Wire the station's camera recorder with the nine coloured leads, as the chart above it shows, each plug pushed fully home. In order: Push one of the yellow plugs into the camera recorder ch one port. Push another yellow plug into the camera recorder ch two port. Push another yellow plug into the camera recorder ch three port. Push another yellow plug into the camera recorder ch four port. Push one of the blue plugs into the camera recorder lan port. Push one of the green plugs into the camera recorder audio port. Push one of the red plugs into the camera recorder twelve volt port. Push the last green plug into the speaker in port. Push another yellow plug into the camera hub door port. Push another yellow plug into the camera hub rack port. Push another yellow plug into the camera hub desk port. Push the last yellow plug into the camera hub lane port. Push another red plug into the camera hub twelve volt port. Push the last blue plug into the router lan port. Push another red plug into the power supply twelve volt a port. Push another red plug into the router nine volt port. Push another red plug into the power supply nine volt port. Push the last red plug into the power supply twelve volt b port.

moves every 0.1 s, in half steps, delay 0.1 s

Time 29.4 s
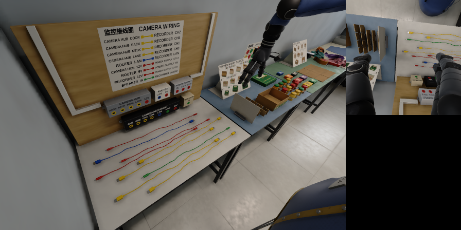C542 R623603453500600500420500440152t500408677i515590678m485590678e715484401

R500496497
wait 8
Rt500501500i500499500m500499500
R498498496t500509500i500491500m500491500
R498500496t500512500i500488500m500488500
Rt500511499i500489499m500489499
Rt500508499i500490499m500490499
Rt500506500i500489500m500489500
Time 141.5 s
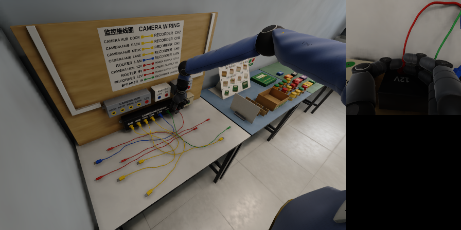C542 R522689474494600507423500436001t500487660i515509660m485511661e609545423

Rt500494498i500509499m500507498
Rt500489499i500513500m500511499
Rt500488500i500514501m500512499
Rt500493501i500507501m500507501
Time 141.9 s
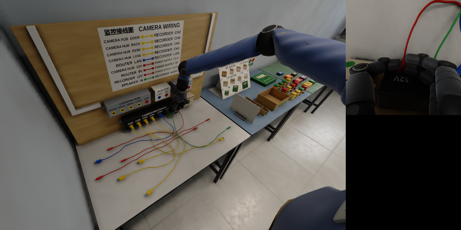C542 R522688473494600507423500436011t500482658i515516659m485516660e609545423

Rt500499500m500503500
R502494496
R503478495
R506460492500502500500
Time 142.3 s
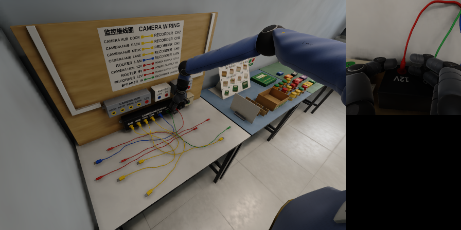C542 R522688473494600507423500436025t500476659i515523660m485523660e609545423

R529446485500510500500
R556444476500522500500
R586456468500538500500m500499500e588482497
R604474463500550500500e599492492
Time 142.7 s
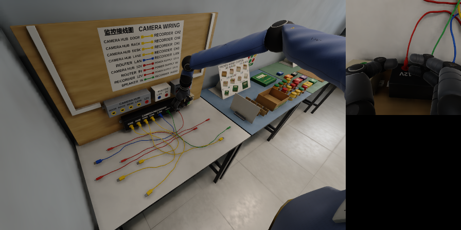C542 R528679471495600508418500443024t500476658i515523660m485523660e619540424

R609486461499554502500e604498487
R612494460500556500500
R612496460500558500500
R614498461500558500500
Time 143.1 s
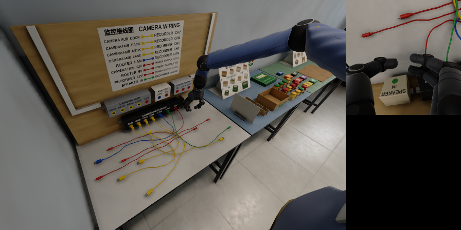C542 R547676464496599510404499472024t500476658i515523660m485522660e642538421

R614498461500556500500e593504473
R611500462500556500500
R611504462498556499500
R613506463498556499500
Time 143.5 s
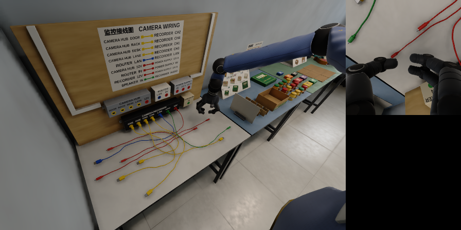C542 R574676456501599511402499519024t500476658i515523660m485522660e663539415

R613510463501556498500
R613514463501556498500e575500463
R607518467500556500500
R597526469500552500500
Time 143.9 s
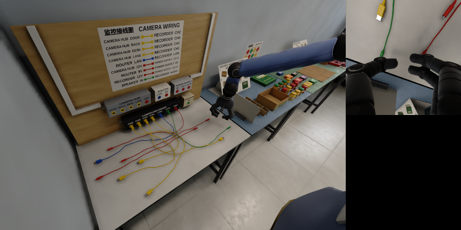C542 R599679449506599510418499557024t500476658i515523660m485522660e681540407

R572536475499538497500
R541536484499524497500
R517522493
hold
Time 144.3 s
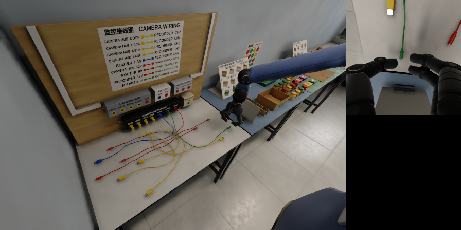C542 R613685444509599508436500577024t500476659i515523660m485522660e689542402

hold
hold
R502520496502504505500t500501500i500499500m500499500
R501544498503508508500t500505497i500496498m500496498
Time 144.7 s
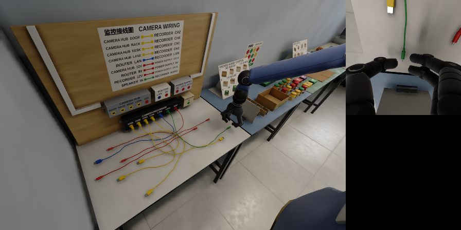C542 R615687444510599507439500579024t500476659i515523660m485522660e690542402

R503558499503508508500t500502499i500498499m500498499
R501556498503506508500t500506498i500495498m500495498
R502544496504504506500t500500501i500499501m500500501e486512507
R498528495t500498501i500501501m500501501e488504507
